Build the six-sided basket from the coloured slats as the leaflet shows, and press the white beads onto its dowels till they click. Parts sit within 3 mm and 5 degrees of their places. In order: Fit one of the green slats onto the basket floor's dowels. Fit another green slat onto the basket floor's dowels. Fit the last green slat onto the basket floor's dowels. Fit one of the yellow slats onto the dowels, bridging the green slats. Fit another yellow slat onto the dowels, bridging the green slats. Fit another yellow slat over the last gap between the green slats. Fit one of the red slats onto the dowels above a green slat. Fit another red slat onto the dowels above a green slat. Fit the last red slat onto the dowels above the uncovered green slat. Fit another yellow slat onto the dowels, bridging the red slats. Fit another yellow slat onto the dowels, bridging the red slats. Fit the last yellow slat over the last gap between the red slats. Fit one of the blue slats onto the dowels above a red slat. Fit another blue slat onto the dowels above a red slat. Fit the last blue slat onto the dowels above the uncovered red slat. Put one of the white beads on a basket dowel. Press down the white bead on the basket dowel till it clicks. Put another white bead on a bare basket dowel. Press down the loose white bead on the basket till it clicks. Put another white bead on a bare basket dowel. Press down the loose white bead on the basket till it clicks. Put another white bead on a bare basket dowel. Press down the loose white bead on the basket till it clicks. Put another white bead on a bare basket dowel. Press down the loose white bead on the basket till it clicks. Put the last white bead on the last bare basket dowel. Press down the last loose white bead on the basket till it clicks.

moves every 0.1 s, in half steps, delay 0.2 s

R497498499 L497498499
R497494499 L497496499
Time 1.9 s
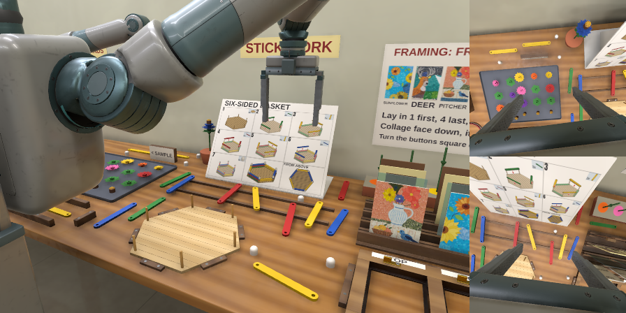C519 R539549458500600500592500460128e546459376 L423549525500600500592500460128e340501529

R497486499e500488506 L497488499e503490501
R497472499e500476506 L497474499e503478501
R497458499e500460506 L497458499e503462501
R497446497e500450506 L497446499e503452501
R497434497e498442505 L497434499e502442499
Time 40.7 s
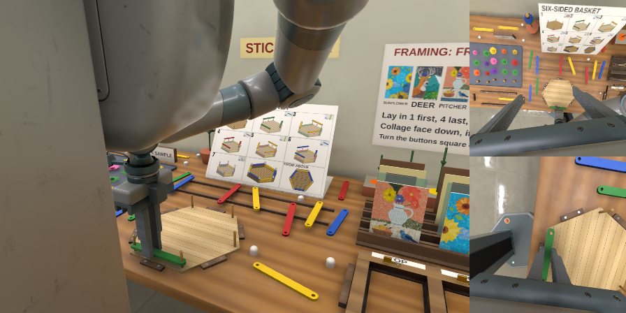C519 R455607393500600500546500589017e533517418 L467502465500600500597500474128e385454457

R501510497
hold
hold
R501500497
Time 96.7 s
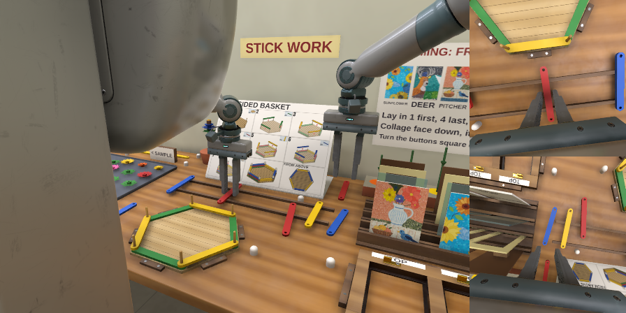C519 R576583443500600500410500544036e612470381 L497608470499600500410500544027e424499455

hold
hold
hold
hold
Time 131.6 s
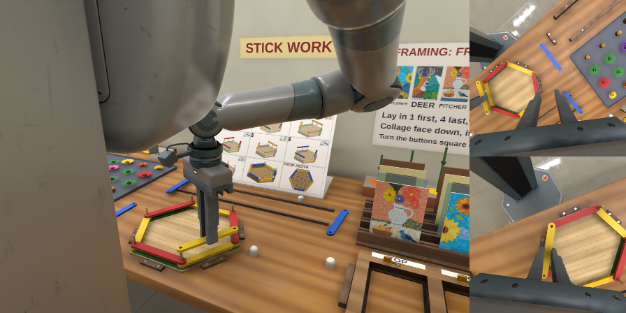C519 R487599393500600500446500584017e569517406 L444566451500600500446500584036e367462452

R501514497
R501514497
R501514497
R501514497
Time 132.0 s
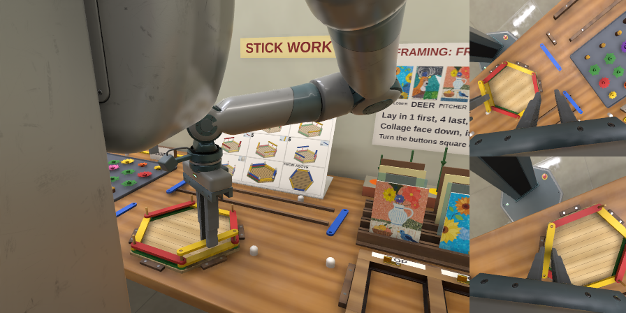C519 R487601393500600500446500584017e569519406 L444566451500600500446500584036e367462452

R501514497
R501514497
R501512497
hold
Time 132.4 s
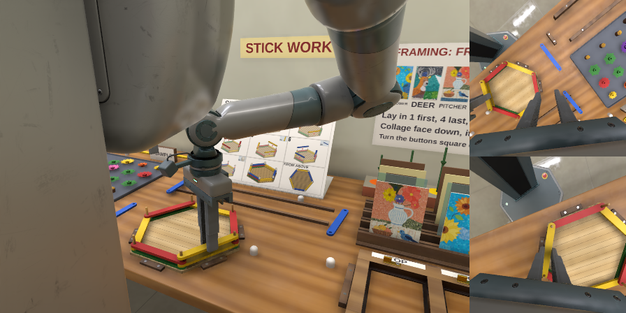C519 R487604393500600500446500584017e569520405 L444566451500600500446500584036e367462452

hold
hold
R499500498500500500511
hold
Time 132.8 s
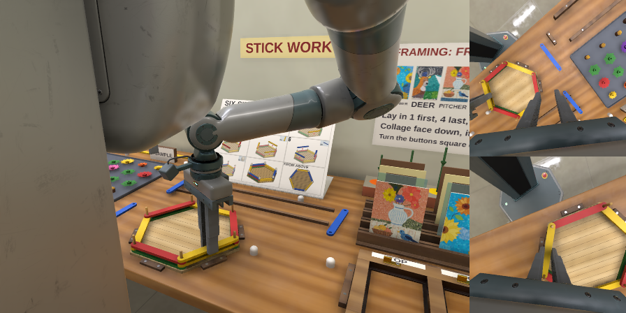C519 R487604393500600500446500584017e569521405 L444566451500600500446500584036e367462452

R499498498500500500508
R501482497
R501458497
R501432497
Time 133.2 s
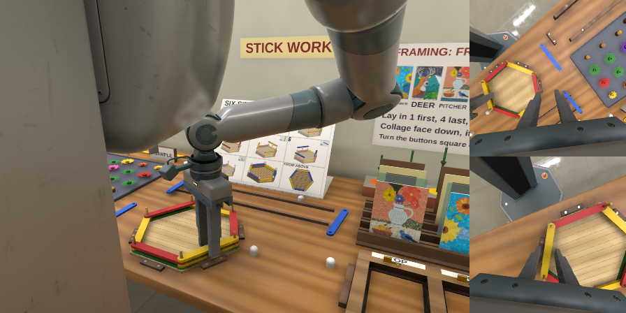C519 R487603393500600500446500584036e569520405 L444566451500600500446500584036e367462452

R500416500
R501418497
R501432497
R501452497
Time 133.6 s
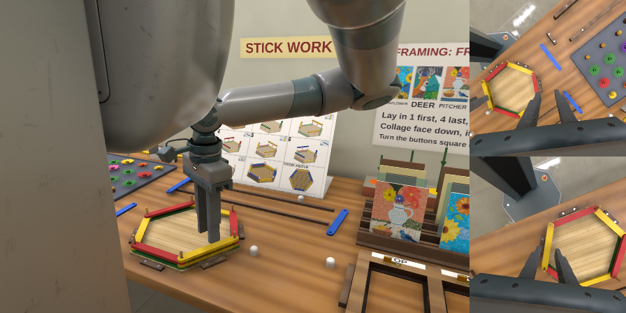C519 R487591393500600500446500584036e569514408 L444566451500600500446500584036e367462452

R502470499
R501482497
hold
hold
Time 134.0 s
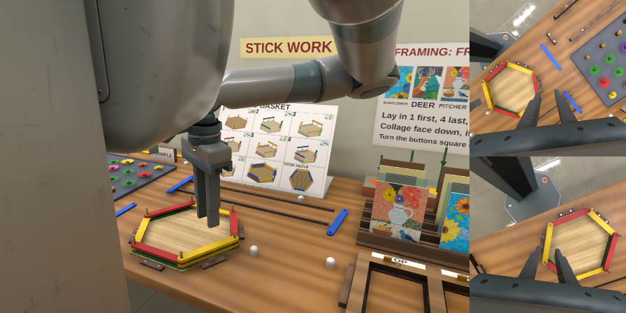C519 R487586393500600500446500584036e569511410 L444566451500600500446500584036e367462452

hold
hold
B500503497
B500511489
B501522478
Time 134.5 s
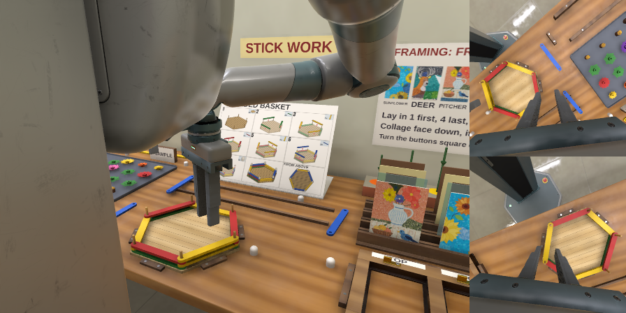C519 R487586393500600500446500584036e569510410 L444566451500600500447500585036e367462453

B502533468
B503543459
B504551451
B505557444
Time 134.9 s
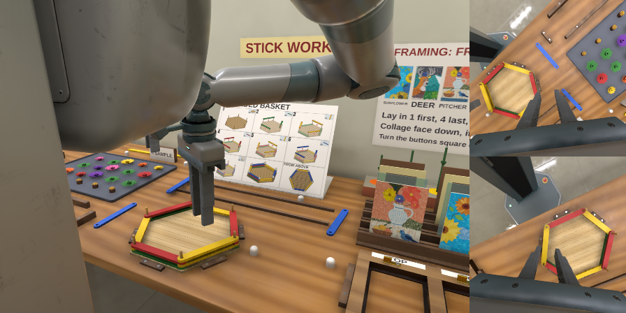C519 R482586394500600500454500589036e565510404 L444566455500600500454500589036e367462464

B506562439
B506566435
B507569432
B507569432
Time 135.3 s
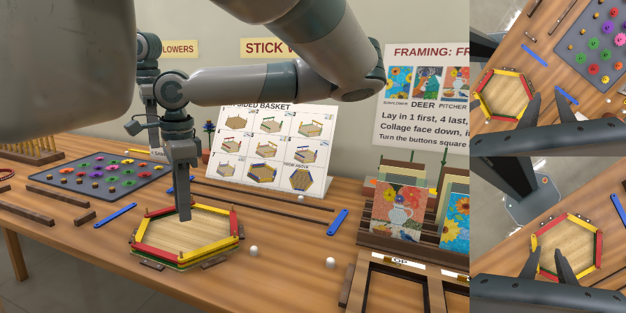C519 R470586400500600500470500595036e554510394 L444566466500600500470500595036e370462488

B507568433
B506565436
B505560441
B504554447
